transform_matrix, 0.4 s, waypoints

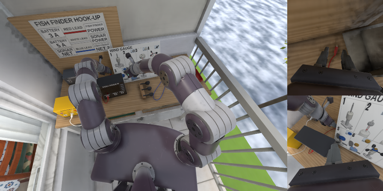R 503 198 227, 36 62 -70, 87 -49 1, 0. L 632 414 57, 50 -4 -87, -8 -100 0, 42. Base. Camera 9 10 809, 48 6 -87, 12 -99 0
right matrix: 0.334 0.873 0.356 0.503 0.611 -0.488 0.624 0.198 0.718 0.010 -0.696 0.227; gripper: 0.000
left matrix: 0.865 -0.079 0.496 0.632 -0.070 -0.997 -0.038 0.414 0.497 -0.002 -0.868 0.057; gripper: 0.042
base: 0.000 0.000 0.000

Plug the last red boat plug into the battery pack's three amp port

right matrix: 0.340 0.873 0.351 0.503 0.614 -0.488 0.620 0.197 0.712 0.005 -0.702 0.227
left matrix: 0.859 -0.105 0.501 0.638 -0.091 -0.995 -0.051 0.408 0.504 -0.002 -0.864 0.048
base: 0.000 -0.001 0.000
